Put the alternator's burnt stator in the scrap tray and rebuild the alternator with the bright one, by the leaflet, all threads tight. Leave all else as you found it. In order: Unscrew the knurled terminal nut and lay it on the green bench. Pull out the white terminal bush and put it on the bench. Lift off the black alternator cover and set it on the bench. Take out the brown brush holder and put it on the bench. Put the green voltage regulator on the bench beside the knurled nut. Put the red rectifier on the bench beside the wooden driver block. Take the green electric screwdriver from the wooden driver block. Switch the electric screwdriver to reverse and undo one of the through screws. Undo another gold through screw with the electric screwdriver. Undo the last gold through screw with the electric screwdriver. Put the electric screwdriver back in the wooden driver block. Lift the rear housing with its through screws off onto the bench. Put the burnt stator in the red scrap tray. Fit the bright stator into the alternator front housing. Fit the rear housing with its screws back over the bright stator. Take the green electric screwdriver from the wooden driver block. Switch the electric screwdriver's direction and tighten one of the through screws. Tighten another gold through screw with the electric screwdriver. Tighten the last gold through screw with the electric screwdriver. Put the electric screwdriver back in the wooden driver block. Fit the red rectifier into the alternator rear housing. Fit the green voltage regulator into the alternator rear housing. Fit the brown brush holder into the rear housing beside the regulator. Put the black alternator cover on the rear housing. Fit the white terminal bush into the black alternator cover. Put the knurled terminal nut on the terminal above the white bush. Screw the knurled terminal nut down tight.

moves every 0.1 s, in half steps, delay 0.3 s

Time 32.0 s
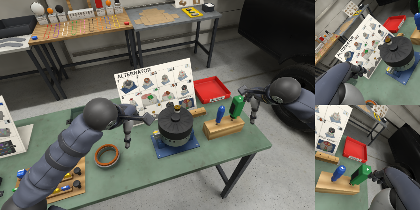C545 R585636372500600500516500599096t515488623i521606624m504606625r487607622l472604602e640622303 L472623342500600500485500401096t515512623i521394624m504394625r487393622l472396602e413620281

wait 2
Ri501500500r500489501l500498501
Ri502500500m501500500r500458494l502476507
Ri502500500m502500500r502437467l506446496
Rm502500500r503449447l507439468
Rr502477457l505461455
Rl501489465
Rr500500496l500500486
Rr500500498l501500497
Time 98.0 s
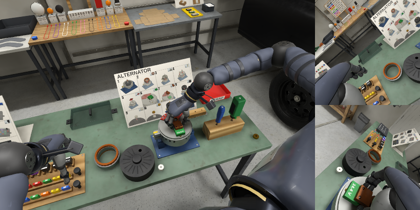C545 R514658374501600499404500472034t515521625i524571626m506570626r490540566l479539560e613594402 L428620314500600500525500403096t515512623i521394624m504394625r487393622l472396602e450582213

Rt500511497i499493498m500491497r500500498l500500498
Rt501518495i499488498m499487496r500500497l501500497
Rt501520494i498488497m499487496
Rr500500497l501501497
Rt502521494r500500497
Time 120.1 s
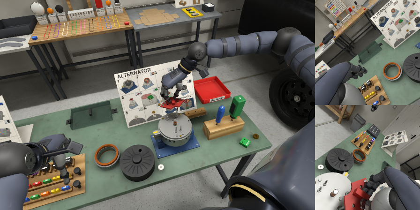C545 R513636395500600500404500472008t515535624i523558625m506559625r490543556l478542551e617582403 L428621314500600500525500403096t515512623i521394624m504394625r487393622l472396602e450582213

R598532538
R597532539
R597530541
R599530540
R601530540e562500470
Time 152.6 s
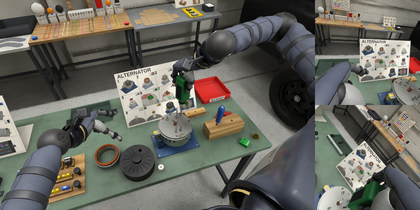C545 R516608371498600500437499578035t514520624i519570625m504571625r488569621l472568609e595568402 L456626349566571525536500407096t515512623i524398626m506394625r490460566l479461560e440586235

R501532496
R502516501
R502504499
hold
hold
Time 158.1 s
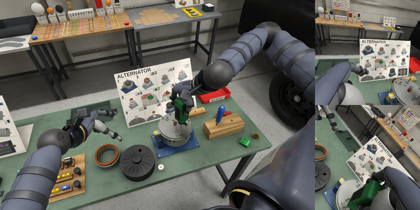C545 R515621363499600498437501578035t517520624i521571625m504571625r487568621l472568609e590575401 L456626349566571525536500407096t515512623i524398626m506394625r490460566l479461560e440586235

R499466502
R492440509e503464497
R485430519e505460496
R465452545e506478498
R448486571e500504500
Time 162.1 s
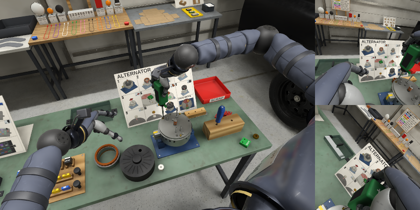C545 R497621388497600499438499578035t519522624i521572625m504571625r487568621l472568609e589578401 L457626349566571526536500407096t515512623i524398626m506394625r490460566l479461560e440586235

hold
hold
hold
hold
hold
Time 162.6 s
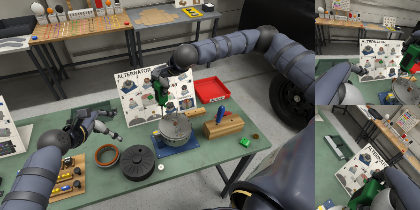C545 R497621388497600499438499578035t519522624i521572625m504571625r487568621l472568609e589578401 L457626349566571526536500407096t515512623i524398626m506394625r490460566l479461560e440586235

hold
R502524501
hold
hold
R502518501
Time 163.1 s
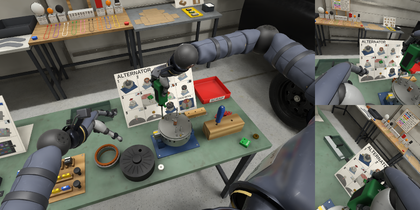C545 R497621388497600499438499578035t519522624i521572625m504571625r487568621l472568609e589578401 L457625349566571526536500407096t515512623i524398626m506394625r490460566l479461560e440586235

hold
hold
hold
hold
hold
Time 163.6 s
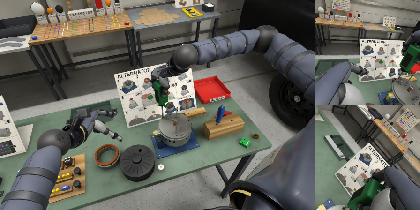C545 R497621388497600499438499578035t519522624i521572625m504571625r487568621l472568609e589578401 L457626349566571526536500407096t515512623i524398626m506394625r490460566l479461560e440586235

hold
hold
hold
hold
R502514501
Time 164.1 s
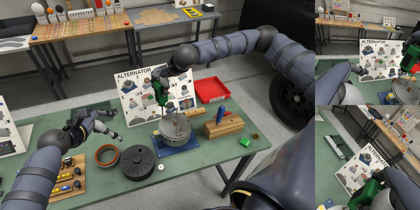C545 R497621388497600499438499578035t519522624i521572625m504571625r487568621l472568609e589578401 L457626349566571526536500407096t515512623i524398626m506394625r490460566l479461560e440586235

R502510501
R501506502
R501504502
Re498494499
hold
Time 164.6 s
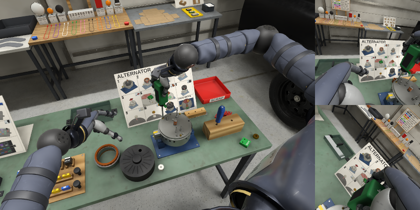C545 R497621389498600499438500578035t519522624i521572625m504571625r487568621l472568609e589578401 L456626349566571525536500407096t515512623i524398626m506394625r490460566l479461560e440586235

hold
hold
hold
hold
hold
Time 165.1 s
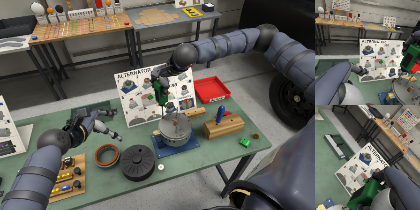C545 R497621389498600499438500578035t519522624i521572625m504571625r487568621l472568609e589577401 L456626349566571525536500407096t515512623i524398626m506394625r490460566l479461560e440586235

hold
hold
hold
hold
hold
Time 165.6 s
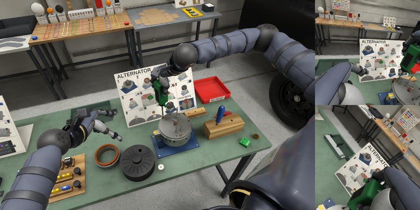C545 R497621389498600499438500578035t519522624i521572625m504571625r487568621l472568609e589577401 L456626349566571525536500407096t515512623i524398626m506394625r490460566l479461560e440586235

hold
hold
hold
hold
hold
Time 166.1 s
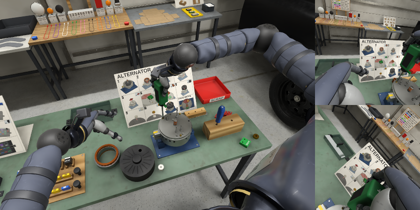C545 R497621389498600499438500578035t519522624i521572625m504571625r487568621l472568609e589577401 L456626349566571525536500407096t515512623i524398626m506394625r490460566l479461560e440586235

hold
hold
hold
hold
hold
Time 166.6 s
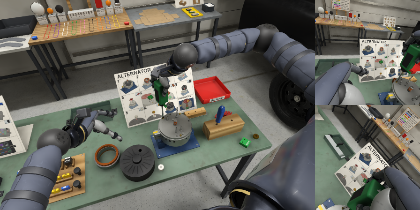C545 R497621389498600499438500578035t519522624i521572625m504571625r487568621l472568609e589577401 L456626349566571525536500407096t515512623i524398626m506394625r490460566l479461560e440586235

hold
hold
hold
hold
hold
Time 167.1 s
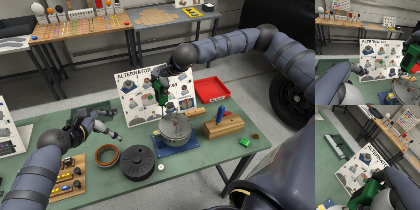C545 R497621389498600499438500578035t519522624i521572625m504571625r487568621l472568609e589577401 L456626349566571525536500407096t515512623i524398626m506394625r490460566l479461560e440586235

hold
hold
hold
hold
hold
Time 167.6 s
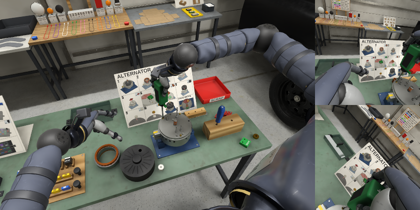C545 R497621389498600499438500578035t519522624i521572625m504571625r487568621l472568609e589577401 L456626349566571525536500407096t515512623i524398626m506394625r490460566l479461560e440586235

hold
hold
hold
hold
hold
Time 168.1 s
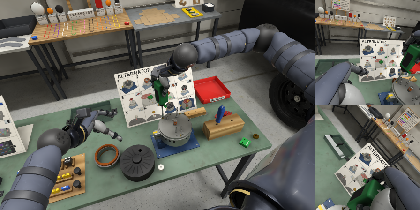C545 R497621389498600499438500578035t519522624i521572625m504571625r487568621l472568609e589577401 L456626349566571525536500407096t515512623i524398626m506394625r490460566l479461560e440586235

hold
hold
hold
hold
hold
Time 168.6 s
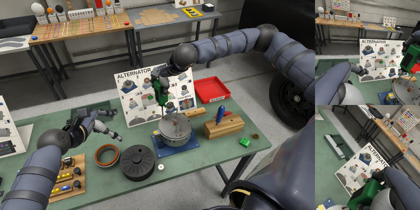C545 R497621389498600499438500578035t519522624i521572625m504571625r487568621l472568609e589577401 L456626349566571525536500407096t515512623i524398626m506394625r490460566l479461560e440586235

hold
hold
hold
hold
hold
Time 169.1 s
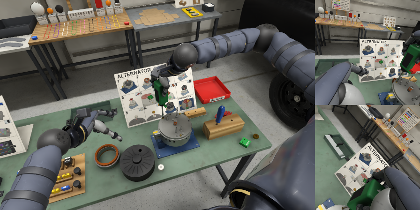C545 R497621389498600499438500578035t519522624i521572625m504571625r487568621l472568609e589577401 L456626349566571525536500407096t515512623i524398626m506394625r490460566l479461560e440586235

hold
hold
hold
hold
hold
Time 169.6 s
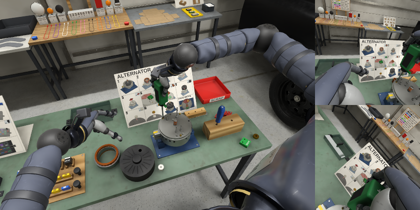C545 R497621389498600499438500578035t519522624i521572625m504571625r487568621l472568609e589577401 L456626349566571525536500407096t515512623i524398626m506394625r490460566l479461560e440586235

hold
hold
hold
hold
hold
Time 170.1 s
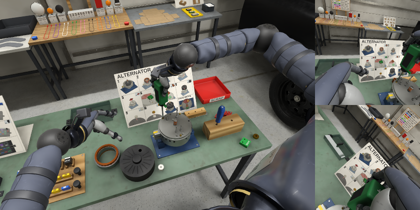C545 R497621389498600499438500578035t519522624i521572625m504571625r487568621l472568609e589577401 L456626349566571525536500407096t515512623i524398626m506394625r490460566l479461560e440586235

hold
hold
hold
hold
hold
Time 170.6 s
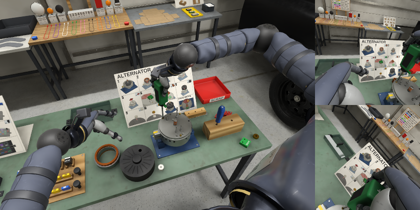C545 R497621389498600499438500578035t519522624i521572625m504571625r487568621l472568609e589577401 L456626349566571525536500407096t515512623i524398626m506394625r490460566l479461560e440586235

hold
hold
hold
hold
hold
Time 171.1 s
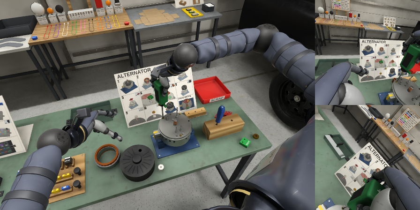C545 R497621389498600499438500578035t519522624i521572625m504571625r487568621l472568609e589577401 L456626349566571525536500407096t515512623i524398626m506394625r490460566l479461560e440586235

hold
hold
hold
R502486499 L492498488498502507500
R502464499 L482494472494502516500
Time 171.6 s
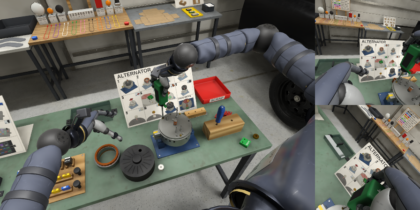C545 R497621389498600499438500578035t519522624i521572625m504571625r487568621l472568609e589577401 L456626349566571525536500407096t515512623i524398626m506394625r490460566l479461560e440586235

R499434498 L470490454492502523500
R501418496 L462490442490504530500
R501426498 L461488436489504532500
R501450498e501470496 L459488437489504532500
R500476500 L459490439489504532500
